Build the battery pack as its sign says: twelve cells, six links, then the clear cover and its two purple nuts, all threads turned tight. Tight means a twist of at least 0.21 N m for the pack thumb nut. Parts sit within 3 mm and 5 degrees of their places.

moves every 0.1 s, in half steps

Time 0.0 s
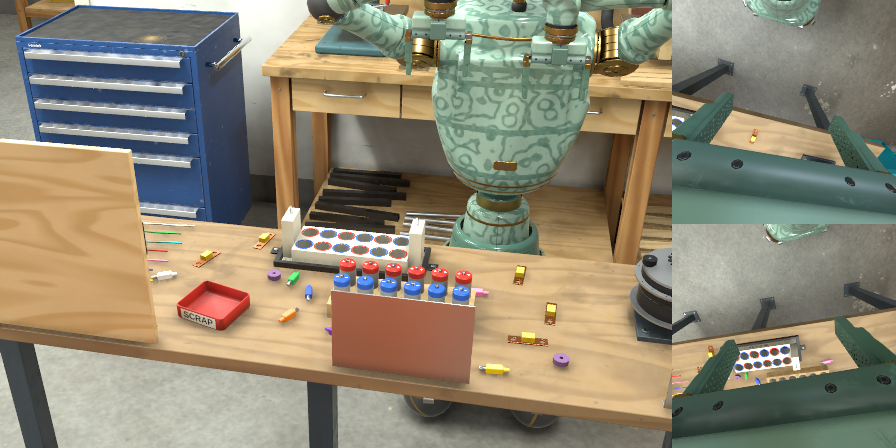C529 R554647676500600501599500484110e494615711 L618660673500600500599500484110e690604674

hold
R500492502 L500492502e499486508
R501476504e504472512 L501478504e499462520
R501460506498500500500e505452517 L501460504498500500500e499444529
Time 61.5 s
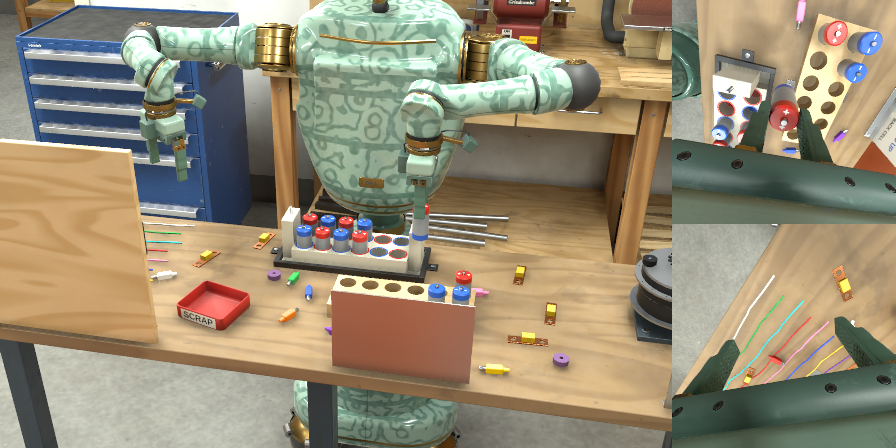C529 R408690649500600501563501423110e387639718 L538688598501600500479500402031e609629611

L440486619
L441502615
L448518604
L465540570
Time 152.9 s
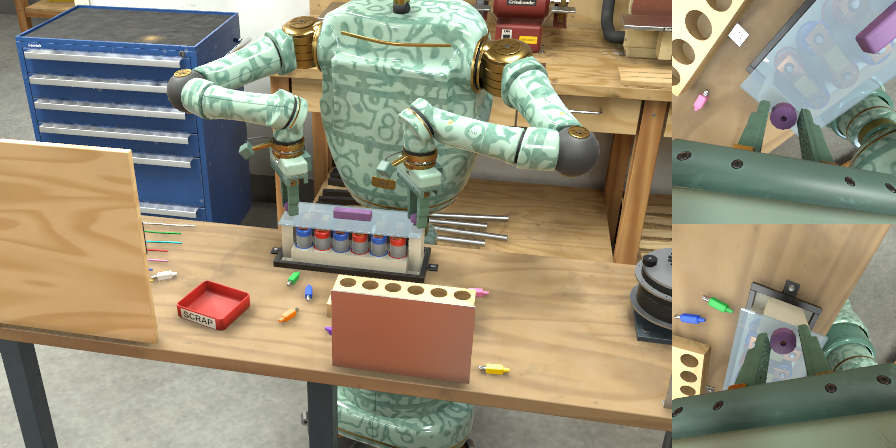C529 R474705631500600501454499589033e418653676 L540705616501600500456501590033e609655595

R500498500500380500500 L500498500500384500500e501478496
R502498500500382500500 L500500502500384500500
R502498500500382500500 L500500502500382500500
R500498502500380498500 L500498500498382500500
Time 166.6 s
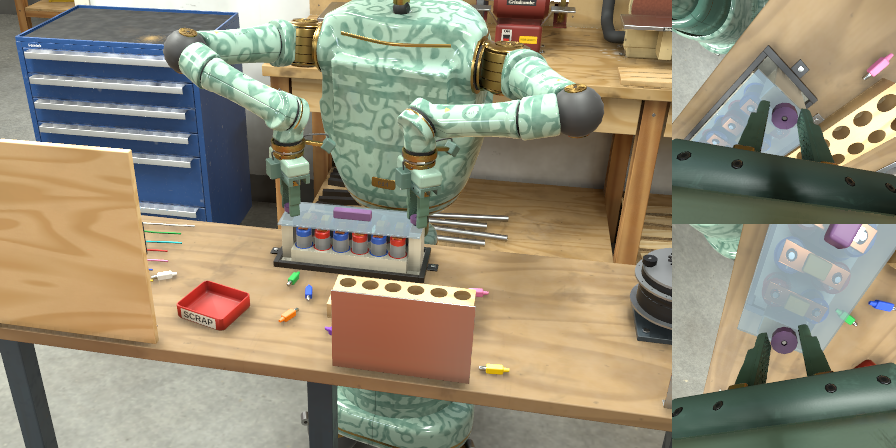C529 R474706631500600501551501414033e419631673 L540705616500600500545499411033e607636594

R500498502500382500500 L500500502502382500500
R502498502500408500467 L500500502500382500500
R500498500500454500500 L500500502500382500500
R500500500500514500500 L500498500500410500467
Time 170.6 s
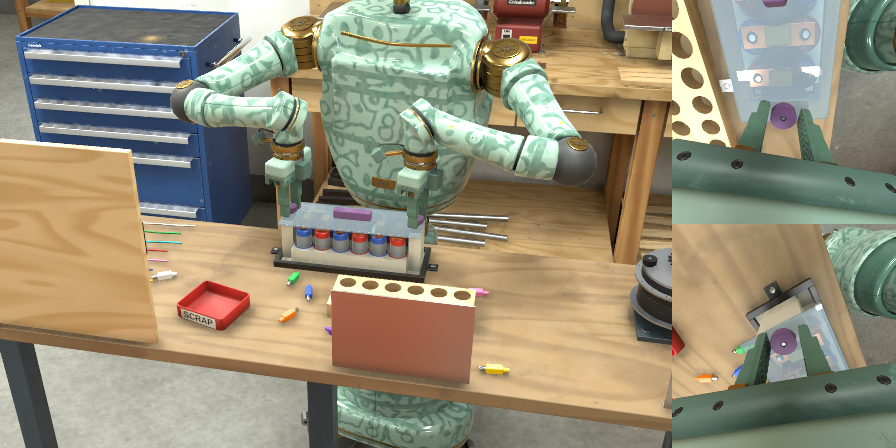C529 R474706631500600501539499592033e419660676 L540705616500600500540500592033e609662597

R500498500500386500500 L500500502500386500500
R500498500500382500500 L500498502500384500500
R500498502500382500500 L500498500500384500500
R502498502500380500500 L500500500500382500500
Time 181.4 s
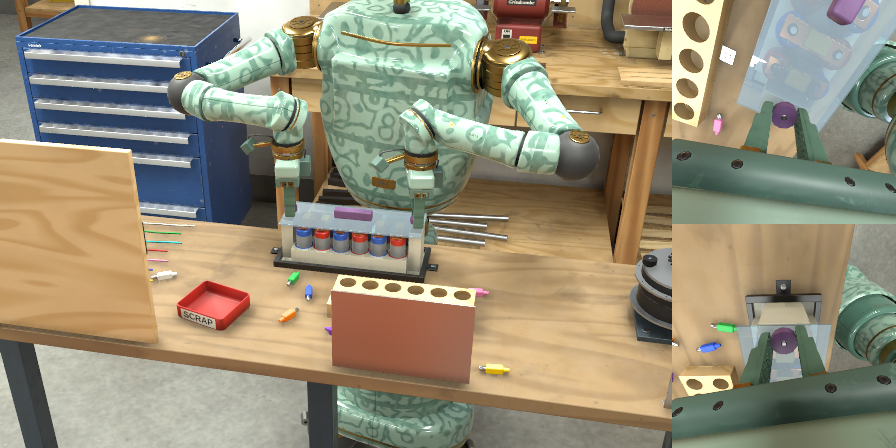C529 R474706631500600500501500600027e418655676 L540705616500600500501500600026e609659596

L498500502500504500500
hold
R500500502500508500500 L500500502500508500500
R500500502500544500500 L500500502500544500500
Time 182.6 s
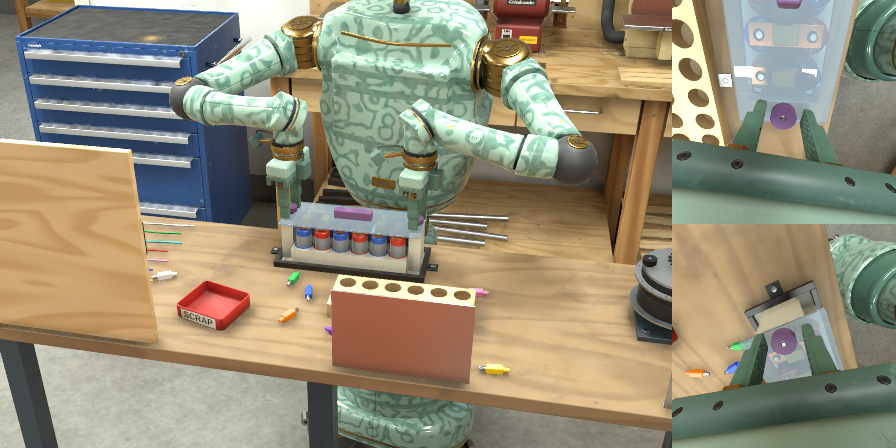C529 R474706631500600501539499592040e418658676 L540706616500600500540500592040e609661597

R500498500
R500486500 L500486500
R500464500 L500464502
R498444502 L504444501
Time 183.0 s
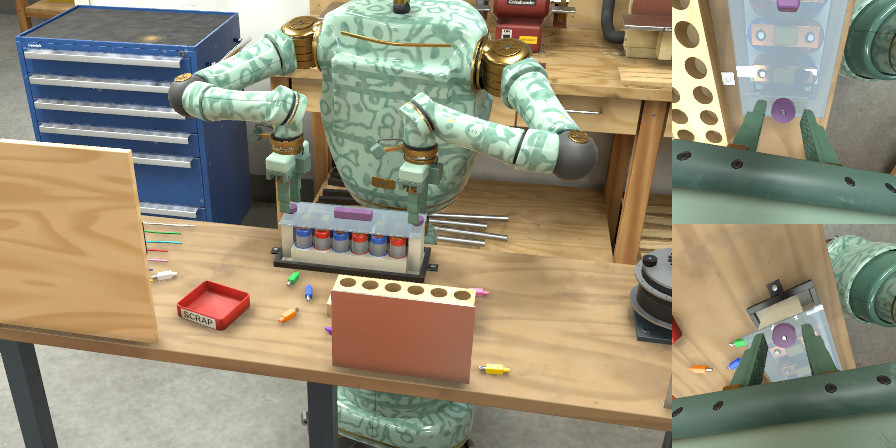C529 R474701631500600501539499592040e418656676 L540701616500600500540500592040e608659596

R495428505 L508430501
R480422513 L525424502
R459424523 L547426505
R452436528 L558436505
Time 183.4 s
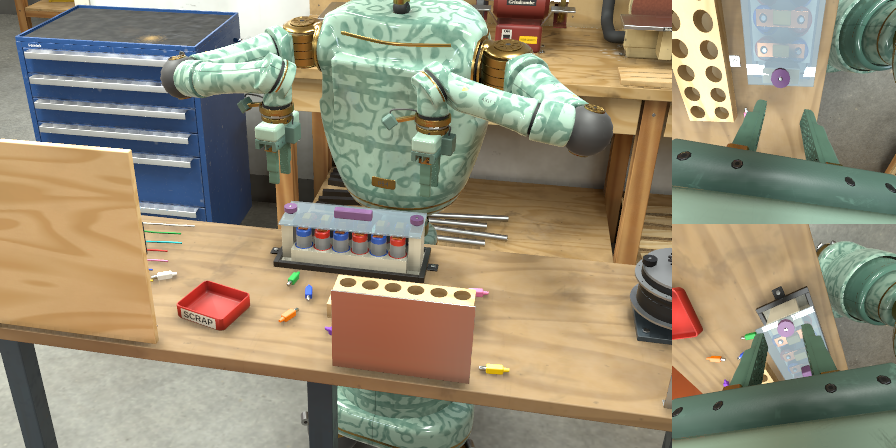C529 R468685634500600501539499592040e415647678 L547685616500600499540501592040e613646595

R456454527 L551454504502500498500
R469474519500500502500 L535474502
L516490501
R498498500
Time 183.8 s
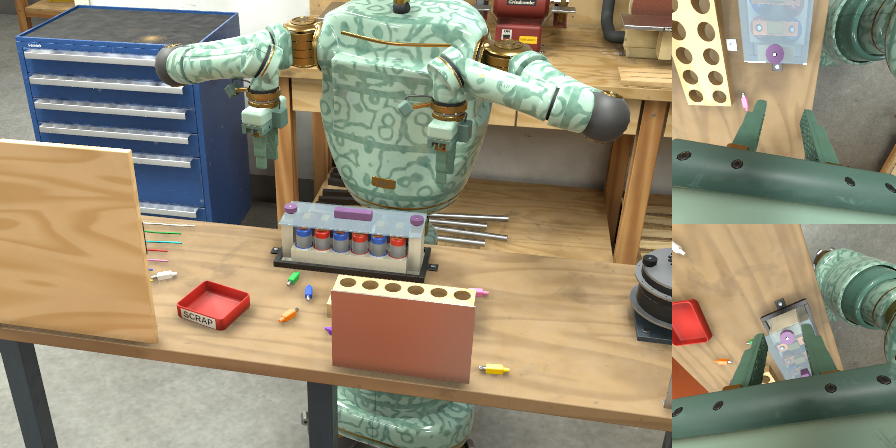C529 R463681637500600501539499592040e411642685 L553680617500600500540500592040e621641598

hold
hold
hold
L500500500
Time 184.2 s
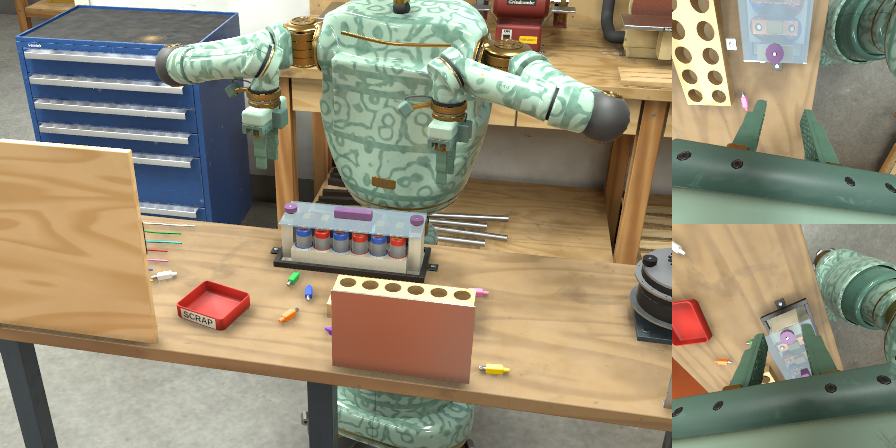C529 R463681637500600501539499592040e411642684 L553680617501600500540500592040e621640598

hold
hold
L500500500
hold
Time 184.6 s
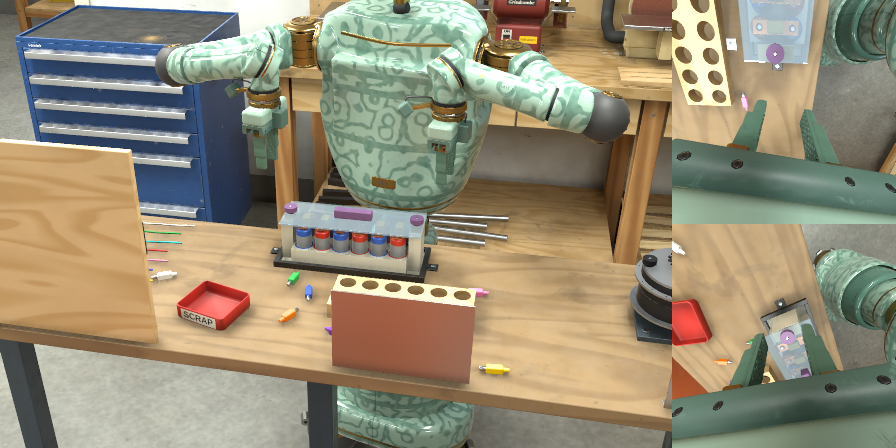C529 R463681637499600501539499592040e411642684 L553680616501600500540500592040e621641598

hold
hold
hold
hold
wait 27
done
